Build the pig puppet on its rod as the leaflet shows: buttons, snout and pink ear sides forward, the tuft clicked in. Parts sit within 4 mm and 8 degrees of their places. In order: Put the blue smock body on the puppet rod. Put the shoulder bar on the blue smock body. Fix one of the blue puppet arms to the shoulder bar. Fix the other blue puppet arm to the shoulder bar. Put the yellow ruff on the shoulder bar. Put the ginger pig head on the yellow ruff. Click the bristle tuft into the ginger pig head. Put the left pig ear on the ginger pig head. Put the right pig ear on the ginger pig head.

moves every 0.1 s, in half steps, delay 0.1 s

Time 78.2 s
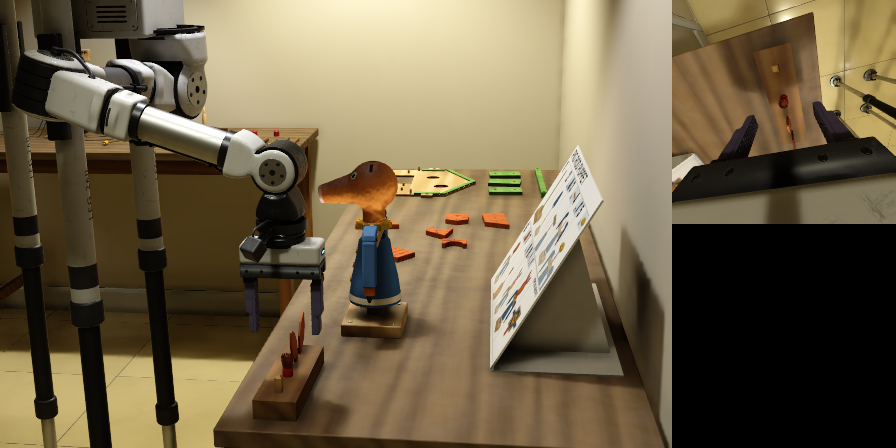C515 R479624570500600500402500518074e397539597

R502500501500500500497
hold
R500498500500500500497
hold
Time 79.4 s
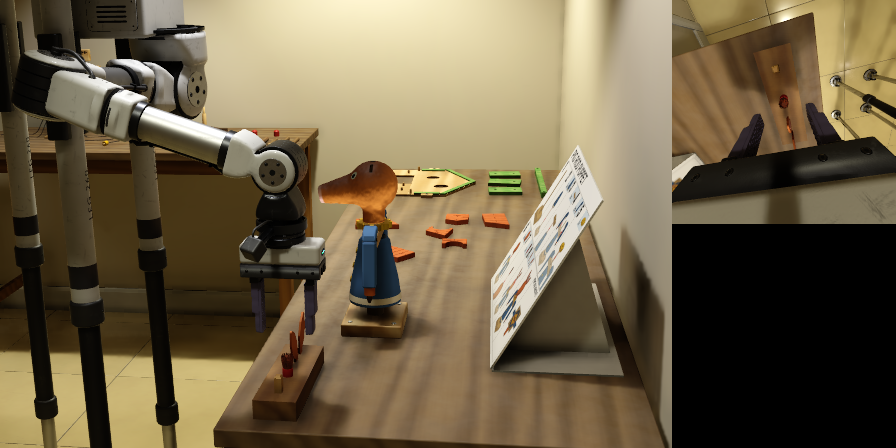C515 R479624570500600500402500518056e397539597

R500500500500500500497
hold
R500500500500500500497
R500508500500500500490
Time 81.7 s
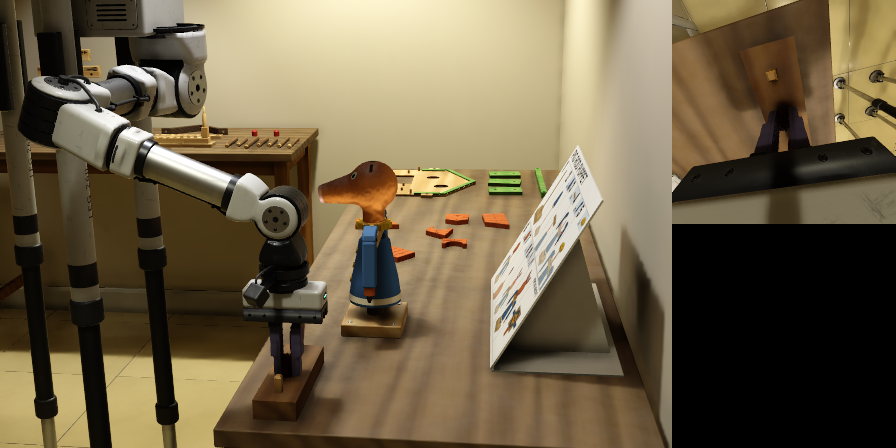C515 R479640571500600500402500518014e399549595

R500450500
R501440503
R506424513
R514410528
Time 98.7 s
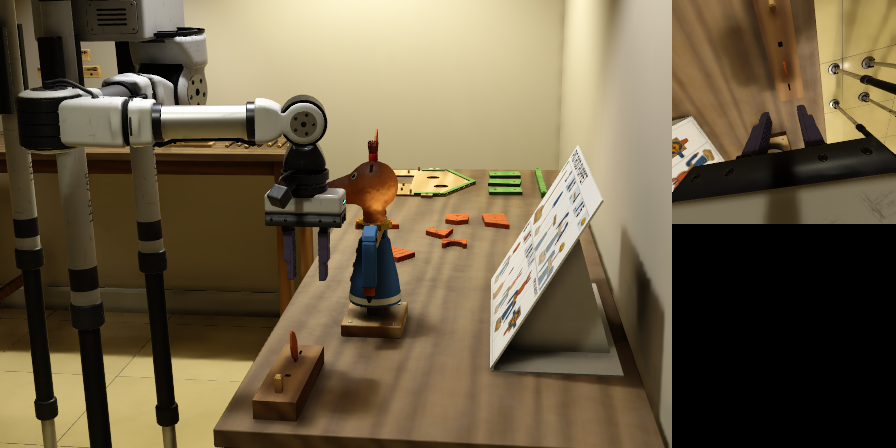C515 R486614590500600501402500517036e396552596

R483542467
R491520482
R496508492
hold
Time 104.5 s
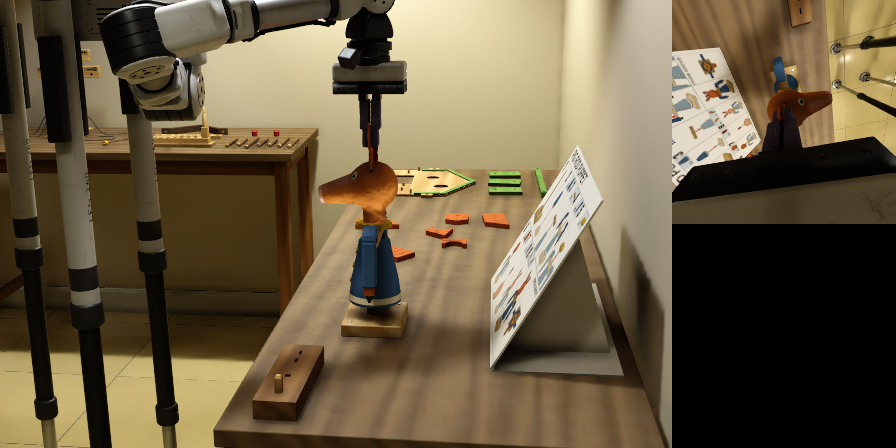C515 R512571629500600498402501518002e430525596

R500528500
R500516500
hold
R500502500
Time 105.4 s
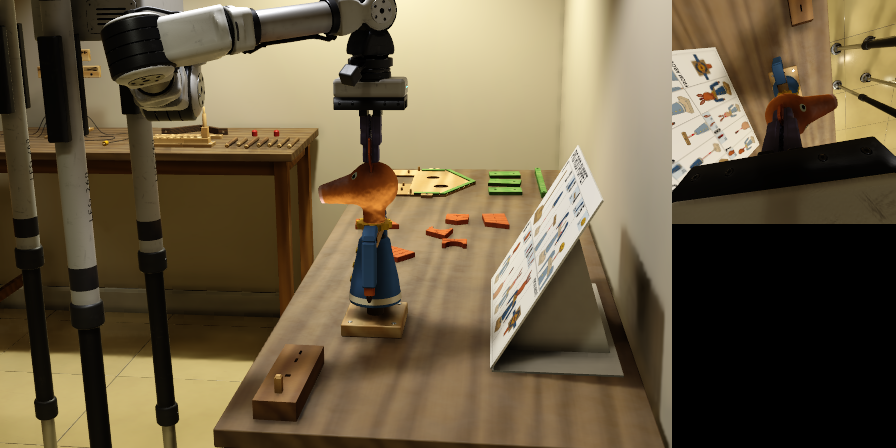C515 R512577629500600498402500518002e430527595

hold
hold
hold
hold
R500474500
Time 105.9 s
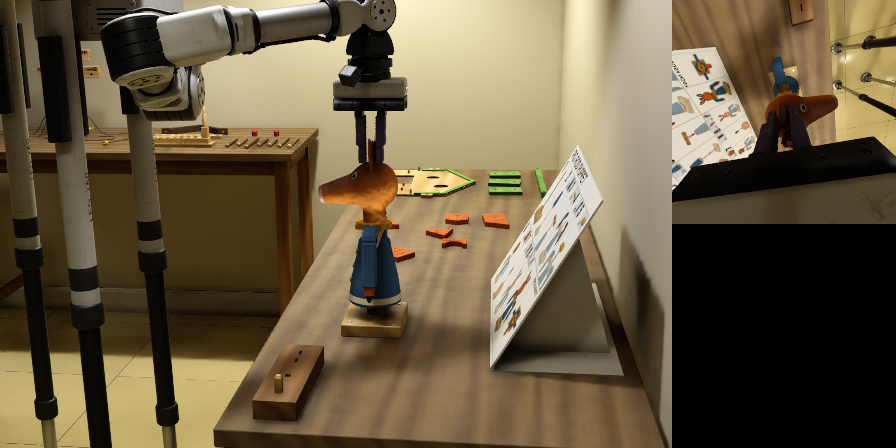C515 R512577629500600498402500518016e430527595

R497448501
R484428503
R464422507500500500532e474472508
R442428511
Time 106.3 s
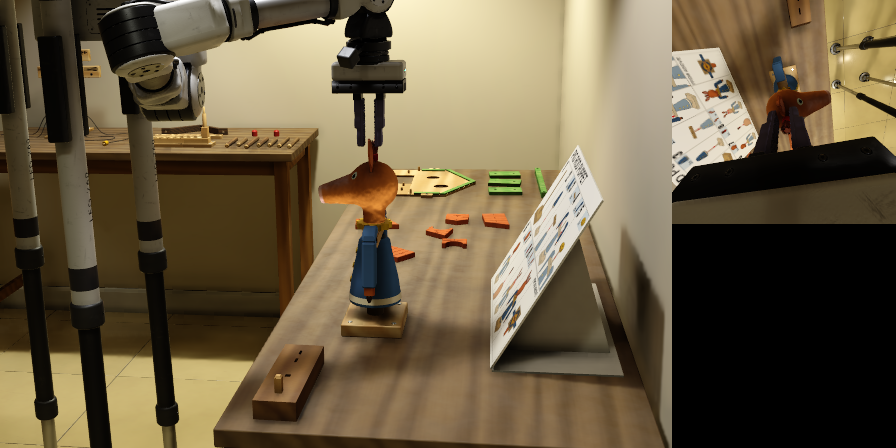C515 R511568630500600498402501518016e429523596

R429440513500500500540
R434456510500500500537
R449468509
R472484503501500503500
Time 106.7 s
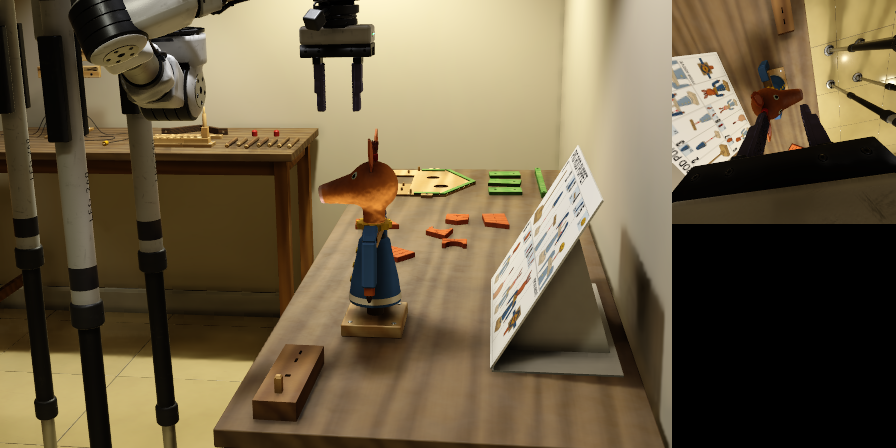C515 R498555632501600497402501518052e419519598

hold
R500500500
hold
hold
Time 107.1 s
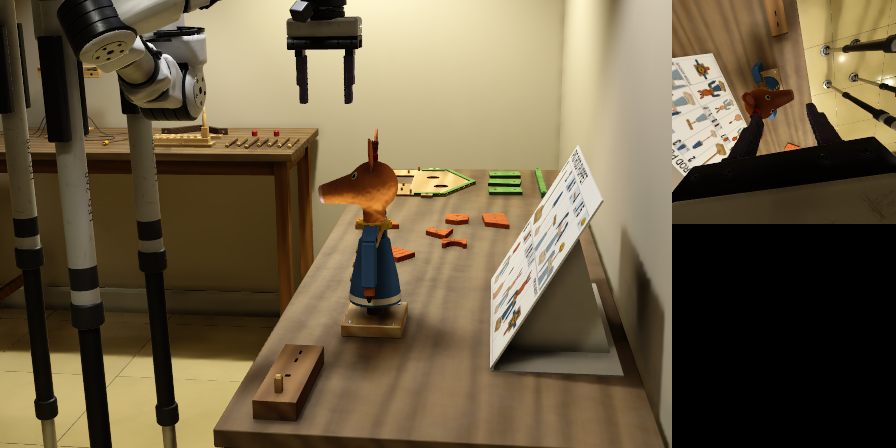C515 R495553633500600498402500518060e416519598

hold
hold
hold
hold
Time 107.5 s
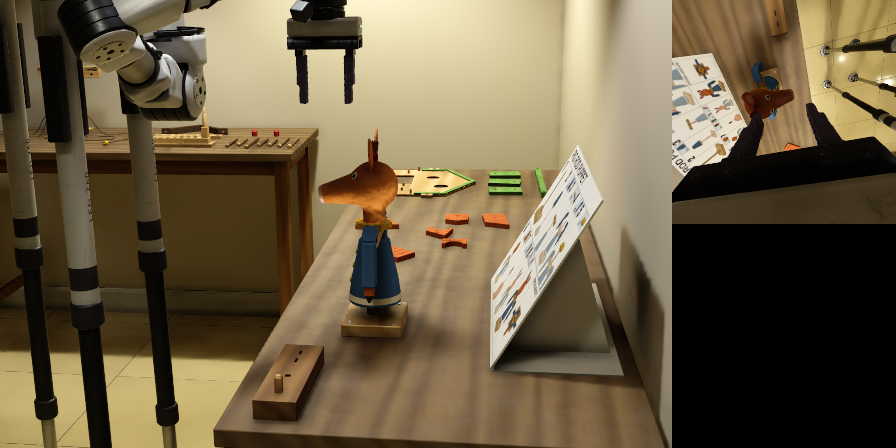C515 R495553633500600498402500518060e416518598

hold
hold
hold
hold
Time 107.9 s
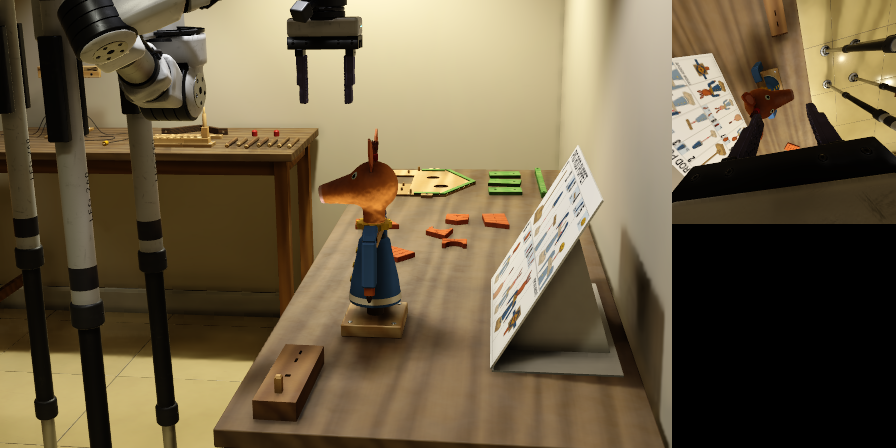C515 R495553633500600498402500518060e416518598

done
